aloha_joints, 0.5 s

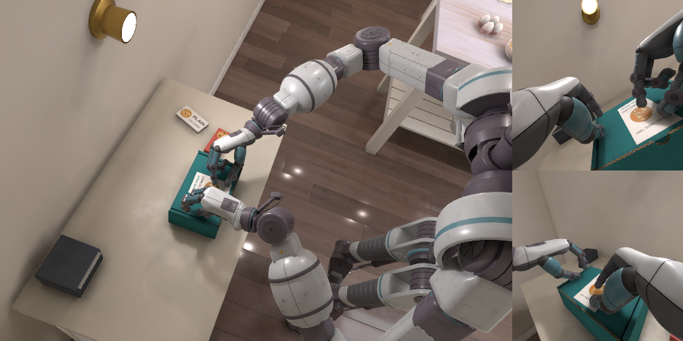R joints 70 44 -84 107 65 -15 46, 614 70 107, -16 70 -70, 87 43 23, 7, tips 22 39 154, 24 77 155, 9 54 93. L joints 17 33 -24 126 -12 -60 46, 641 190 113, 53 2 -85, -85 -3 -53, 18, tips 21 -39 153, 30 -77 154, 6 -77 155. Torso joints 543. Base. Camera 504 646 1112, 2 -55 -84, -92 -34 20
[0.305, 0.570, -0.417, 2.204, -0.205, -1.042, 0.801, 0.15, 0.021, -0.039, 0.153, 0.030, -0.077, 0.154, 0.006, -0.077, 0.155, 1.219, 0.771, -1.464, 1.859, 1.127, -0.265, 0.807, 0.06, 0.022, 0.039, 0.154, 0.024, 0.077, 0.155, 0.009, 0.054, 0.093, 0.543, 0.000, 0.000, 0.000]

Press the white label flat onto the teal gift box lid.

[0.295, 0.710, -0.348, 2.249, -0.037, -0.926, 0.774, 0.60, 0.022, 0.001, 0.152, 0.030, -0.094, 0.155, 0.006, -0.094, 0.155, 1.065, 0.849, -1.238, 2.009, 0.871, -0.414, 1.069, 0.28, 0.021, 0.020, 0.154, 0.022, 0.093, 0.155, 0.009, 0.054, 0.092, 0.542, 0.000, 0.000, 0.000]
